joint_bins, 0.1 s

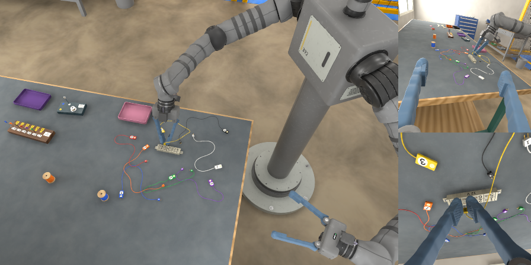R joints 65 13 -64 62 91 -86 8, 692 -5 44, 21 35 -91, -85 52 0, 7. L joints -29 48 38 100 -65 78 -101, 425 453 187, 65 -76 -7, -76 -65 2, 124. Camera 730 610 1016, -16 -52 -84, -95 31 -2

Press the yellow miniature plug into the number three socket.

127 128 128 127 127 129 127 0 128 128 128 128 128 128 128 255
